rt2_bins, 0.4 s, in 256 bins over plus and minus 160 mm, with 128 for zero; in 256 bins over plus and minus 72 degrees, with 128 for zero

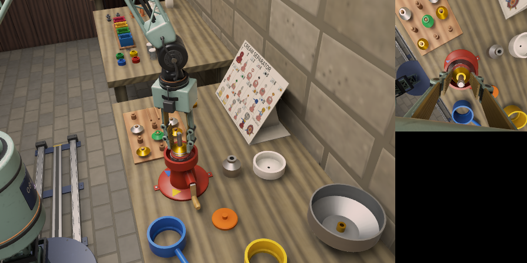R 660 -57 181, 0 0 -100, 82 -58 0, 56. Camera 487 -977 974, 20 76 -62, 96 -28 -4

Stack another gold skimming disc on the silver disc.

0 128 128 126 128 128 128 151
